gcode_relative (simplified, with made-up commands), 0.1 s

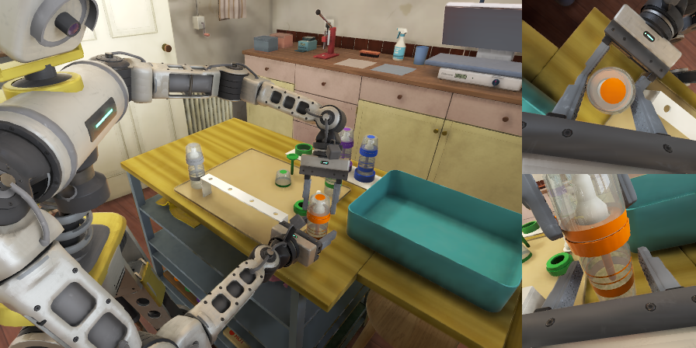R 509 103 59, 72 67 -18, 68 -73 -1, 72. L 506 101 127, -17 -45 -88, -94 34 0, 55. Base. Camera 337 -503 603, 4 85 -53, 100 -6 -2

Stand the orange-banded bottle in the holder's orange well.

T1 G91 G1 X-7.4 Y-7.7 Z-0.8 A-0.4 B0.0 C0.0 S71.7
T2 G91 G1 X0.1 Y0.0 Z2.1 A0.0 B0.0 C0.2 S43.1
